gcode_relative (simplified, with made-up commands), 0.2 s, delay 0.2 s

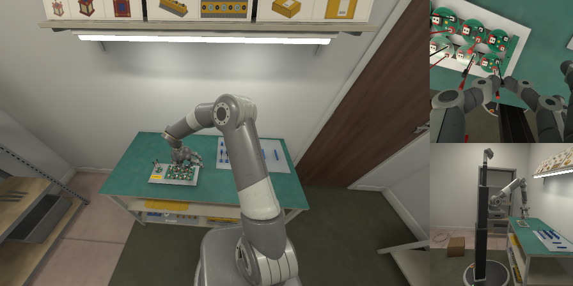R 562 257 147, 2 -11 -99, 10 -99 11, 2, tips 0 -13 174, 30 94 176, 0 12 178, -30 95 176. Base. Head -7 46. Camera 20 147 896, 69 -9 -72, -12 -99 0

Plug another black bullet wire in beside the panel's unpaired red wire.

G91 G1 X0.0 Y0.0 Z7.9 A0.0 B0.0 C0.0 S7.4
